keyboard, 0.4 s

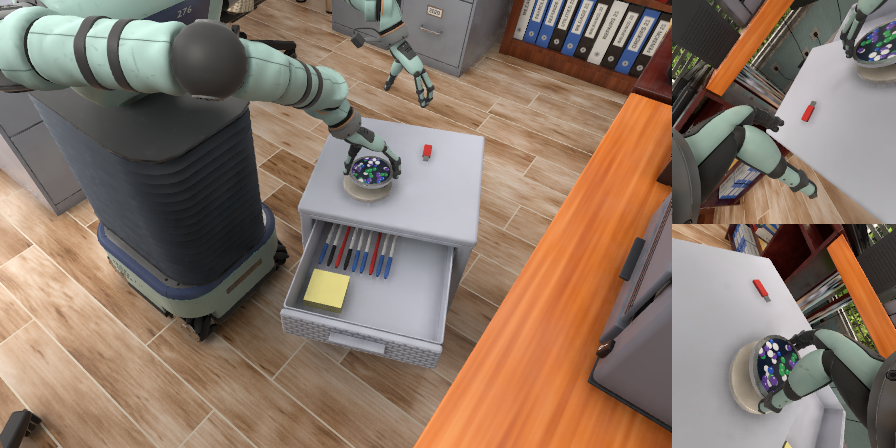R 66 645 695, -6 100 -7, 100 5 -6, 81, tips 9 -1 105, 18 99 98, 3 99 100. L 161 596 895, -1 100 0, -79 -1 61, 81, tips 13 10 103, 18 -89 104, 3 -90 105. Camera 1260, 0 76 65, 100 0 0

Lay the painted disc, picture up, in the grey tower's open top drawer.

R> r12 x8
